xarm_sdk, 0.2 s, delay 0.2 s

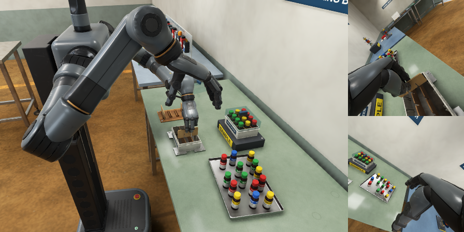R 401 -455 490, 0 0 -100, 100 0 0, 96, tips 17 -13 122, 29 106 123, 6 107 125, -18 107 121. L 460 -78 110, 0 -4 -100, -13 99 -4, 0, tips 17 -39 123, 24 -54 125, 6 -54 124, -13 -42 57. Base. Camera 298 -980 797, 9 83 -56, 99 -11 -1
right.set_servo_cartesian([401.5, -454.7, 489.6, -180.0, 0.0, 90.0])
right.set_gripper_position(850)
right.move_thumb(16.8, -12.7, 121.9)
right.move_index(29.1, 106.0, 123.5)
right.move_middle(5.6, 107.0, 124.6)
right.move_ring(-18.0, 106.8, 121.1)
left.set_servo_cartesian([460.4, -78.0, 109.9, -177.9, -0.2, -172.4])
left.set_gripper_position(0)
left.move_thumb(16.5, -39.0, 123.0)
left.move_index(24.1, -53.7, 124.6)
left.move_middle(5.6, -53.9, 124.1)
left.move_ring(-13.5, -42.1, 57.1)
base.move(0.0, 0.0, 0.0)

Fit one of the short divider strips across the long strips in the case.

right.set_servo_cartesian([401.6, -454.4, 489.7, -180.0, 0.0, 90.0])
left.set_servo_cartesian([460.8, -77.9, 91.5, -176.2, -1.6, -172.4])
left.move_thumb(18.2, -50.1, 119.0)
left.move_index(23.1, -47.2, 122.2)
left.move_middle(5.6, -49.8, 121.8)
left.move_ring(-13.3, -41.3, 57.7)
